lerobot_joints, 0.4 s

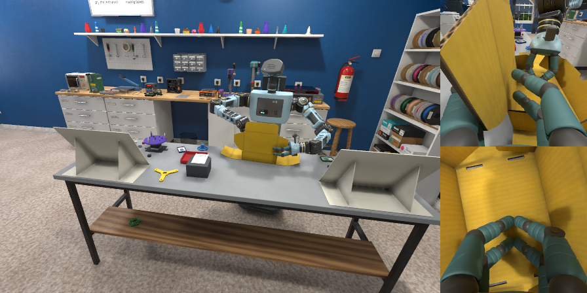R joints 88 35 -96 93 100 -57 63, 514 -29 25, 8 46 -88, 99 -16 0, 0, tips 19 -6 130, 19 7 130, -19 6 129, -19 -7 129. L joints 52 38 -49 70 135 -66 9, 579 93 104, 10 -98 -19, -99 -10 2, 10, tips 19 4 131, 19 -22 132, -19 -22 131, -19 6 131. Torso joints 542. Base. Camera 1760 104 637, -87 -26 -42, -30 96 2
{"right_j1.pos": 88.0, "right_j2.pos": 35.2, "right_j3.pos": -96.0, "right_j4.pos": 92.8, "right_j5.pos": 100.0, "right_j6.pos": -57.5, "right_j7.pos": 63.0, "right_grip.pos": 0, "right_thumb_x.pos": 18.7, "right_thumb_y.pos": -6.0, "right_thumb_z.pos": 130.3, "right_index_x.pos": 18.6, "right_index_y.pos": 7.2, "right_index_z.pos": 130.1, "right_middle_x.pos": -18.6, "right_middle_y.pos": 6.4, "right_middle_z.pos": 129.3, "right_ring_x.pos": -18.6, "right_ring_y.pos": -6.7, "right_ring_z.pos": 129.2, "left_j1.pos": 52.1, "left_j2.pos": 38.3, "left_j3.pos": -48.9, "left_j4.pos": 69.8, "left_j5.pos": 134.6, "left_j6.pos": -65.5, "left_j7.pos": 9.1, "left_grip.pos": 9, "left_thumb_x.pos": 18.6, "left_thumb_y.pos": 4.3, "left_thumb_z.pos": 131.4, "left_index_x.pos": 18.6, "left_index_y.pos": -21.7, "left_index_z.pos": 131.7, "left_middle_x.pos": -18.6, "left_middle_y.pos": -21.7, "left_middle_z.pos": 131.5, "left_ring_x.pos": -18.6, "left_ring_y.pos": 6.3, "left_ring_z.pos": 131.2, "t1.pos": 542.4, "forward.pos": 0.0, "left.pos": 0.0, "turn_left.pos": 0.0}

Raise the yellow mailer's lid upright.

{"right_j1.pos": 87.3, "right_j2.pos": 35.0, "right_j3.pos": -96.2, "right_j4.pos": 92.4, "right_j5.pos": 100.1, "right_j6.pos": -56.9, "right_j7.pos": 62.5, "right_grip.pos": 0, "right_thumb_x.pos": 18.7, "right_thumb_y.pos": -4.6, "right_thumb_z.pos": 129.8, "right_index_x.pos": 18.6, "right_index_y.pos": 3.4, "right_index_z.pos": 129.3, "right_middle_x.pos": -18.6, "right_middle_y.pos": 4.0, "right_middle_z.pos": 128.8, "right_ring_x.pos": -18.6, "right_ring_y.pos": -4.4, "right_ring_z.pos": 129.0, "left_j1.pos": 52.2, "left_j2.pos": 38.2, "left_j3.pos": -49.0, "left_j4.pos": 69.5, "left_j5.pos": 134.3, "left_j6.pos": -65.6, "left_j7.pos": 8.8, "left_grip.pos": 0, "left_thumb_x.pos": 18.5, "left_thumb_y.pos": -15.6, "left_thumb_z.pos": 118.2, "left_index_x.pos": 18.6, "left_index_y.pos": 13.7, "left_index_z.pos": 113.6, "left_middle_x.pos": -18.6, "left_middle_y.pos": 13.6, "left_middle_z.pos": 113.9, "left_ring_x.pos": -18.6, "left_ring_y.pos": -22.6, "left_ring_z.pos": 110.7, "t1.pos": 541.9, "forward.pos": 0.0, "left.pos": 0.0, "turn_left.pos": 0.0}
